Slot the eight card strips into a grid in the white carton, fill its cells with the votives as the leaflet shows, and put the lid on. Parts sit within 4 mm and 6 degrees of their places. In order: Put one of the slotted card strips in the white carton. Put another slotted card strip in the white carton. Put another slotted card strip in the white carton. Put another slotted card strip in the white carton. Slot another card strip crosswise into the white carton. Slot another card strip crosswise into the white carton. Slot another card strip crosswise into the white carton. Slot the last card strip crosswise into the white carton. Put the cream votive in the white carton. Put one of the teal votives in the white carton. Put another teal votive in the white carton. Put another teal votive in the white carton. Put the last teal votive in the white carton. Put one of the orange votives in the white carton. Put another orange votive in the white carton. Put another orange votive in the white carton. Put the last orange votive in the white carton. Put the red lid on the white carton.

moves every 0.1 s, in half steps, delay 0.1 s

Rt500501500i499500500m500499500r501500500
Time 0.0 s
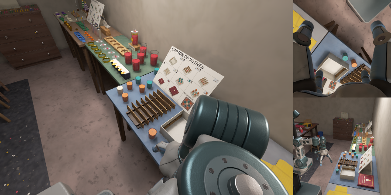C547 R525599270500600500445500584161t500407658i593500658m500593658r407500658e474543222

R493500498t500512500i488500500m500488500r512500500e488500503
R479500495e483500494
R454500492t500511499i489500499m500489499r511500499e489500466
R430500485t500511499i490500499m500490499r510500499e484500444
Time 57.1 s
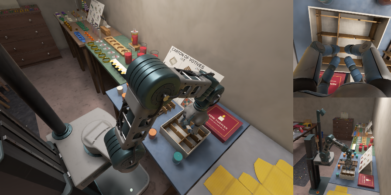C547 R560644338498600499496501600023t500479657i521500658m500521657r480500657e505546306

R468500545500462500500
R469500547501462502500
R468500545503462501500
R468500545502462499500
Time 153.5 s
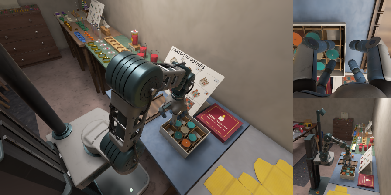C547 R538644353500600499511501599053t500464658i536500657m500536657r464500657e496544306

R445500595
R445500595e506510554
R445500595
R444500593
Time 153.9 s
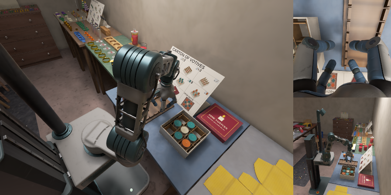C547 R527644374500600499511501599053t500464658i536500657m500536657r464500657e498545317

R445500595
R445500595
R445500595
R444500593
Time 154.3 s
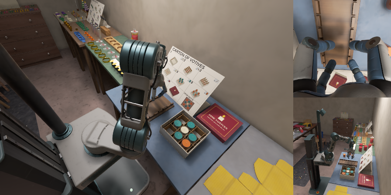C547 R515644394500600499511501599053t500464658i536500657m500536657r464500657e498547332

R445500595
R445502590e489528571
R449504584e488532567
R461504565
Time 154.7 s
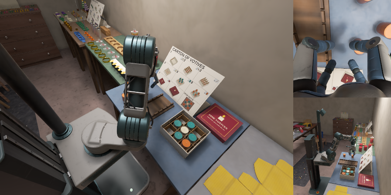C547 R504644415500600499510501599053t500464658i536500657m500536657r464500657e497552348

R473508547
R486508525
hold
R500500500
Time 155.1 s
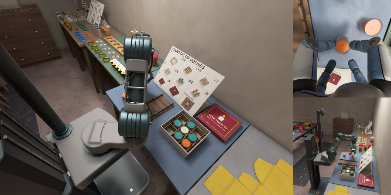C547 R498645425500600499511501599053t500464658i536500657m500536657r464500657e495555358

hold
hold
R502510499t500495500i505500501m500505500r495500501
R502524499
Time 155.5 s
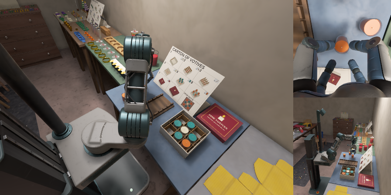C547 R498645425500600500511500599053t500464658i536500657m500536657r464500657e495555358

R502536499i504500500
R499542498
R499536498
R500528500
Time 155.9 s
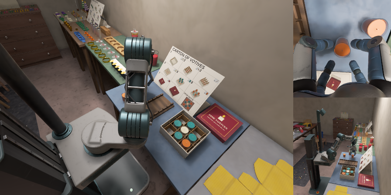C547 R498652425500600500510500599062t500459658i540500657m500540657r460500658e495557360

R500514500
hold
R500500500
hold
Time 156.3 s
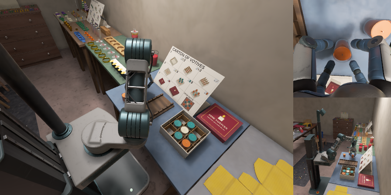C547 R498656425500600500510500599063t500459658i540500657m500541657r460500658e495558361

Rt500507500i495500500m500494500r507500500
Rt500513500i489500500m500488500r513500500
Ri489500500m500488500
Ri495500500m500495500r506500499
Rt500502499
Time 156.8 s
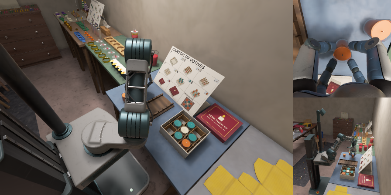C547 R498656425500600500510500599043t500470658i532500657m500532658r470500658e495558361

Rt500506497i493500497m500492496r509500496
Rt500511496i485500495m500484494r516500494
Rt500513495i481500492m500480492r519500492
R500498500m500481492
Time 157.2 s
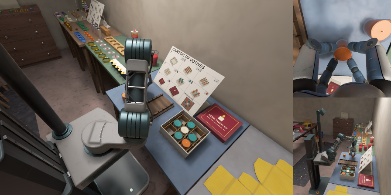C547 R498656425500600500510500599040t500471657i531500657m500530657r472500657e495558361

R500486500
R500470500i483500493
R500446500
R500428500
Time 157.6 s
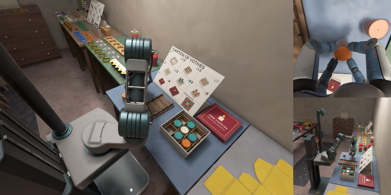C547 R498652425500600500510500599040t500471657i531500657m500530657r472500657e495557360

R504422494
R512428487
R531450469
R549474450
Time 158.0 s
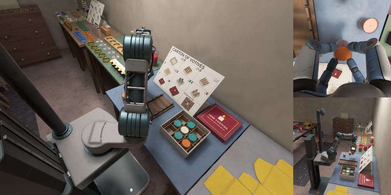C547 R500636423500600500510500599040t500471657i531500657m500530657r472500657e495553354

R566490433
R573496424
R574500421
R575500423
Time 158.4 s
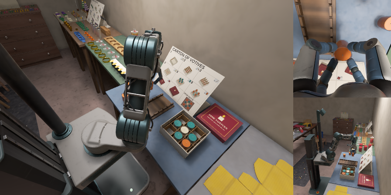C547 R513634409500600500510500599040t500471657i531500657m500530657r472500657e499549342

R575500423
R575498423e512500444
R576498421
R576500421
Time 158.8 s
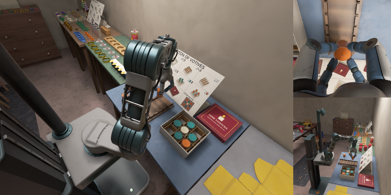C547 R529635392500600500510500599040t500471657i531500657m500530657r472500657e501548330

R576500425
R575500423
R574498421
R575500423
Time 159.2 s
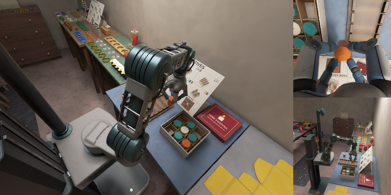C547 R545635375500600500510500599040t500471657i531500657m500530657r472500657e504547321

R569504430
R561510437
R544512455
R528510472
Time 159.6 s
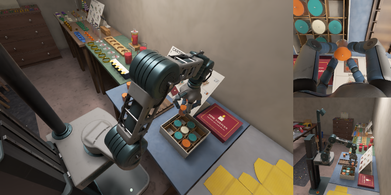C547 R558636360499600500510500599040t500471657i531500657m500530657r472500657e507548315

R510506487
R503502497
hold
hold
R498510501500502500500
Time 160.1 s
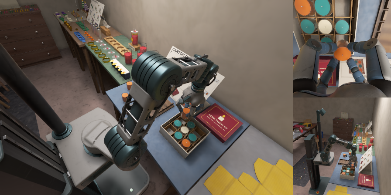C547 R561637357500600500510500599040t500471657i531500657m500530657r472500657e509548314

R500522500
R500530500
R500534500
R499538498
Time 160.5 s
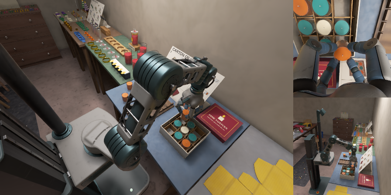C547 R561641358500600500511500599040t500471657i531500657m500530657r472500657e510549315

R500538500
R500538500e508512503
R498538501e508516503
R499530498i482500492m501481492r517500493
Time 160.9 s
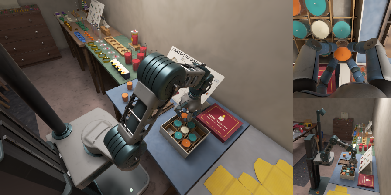C547 R561650358500600500511500599040t500471657i531500657m500530657r472500657e512551317

R500522500
hold
R500502500
hold
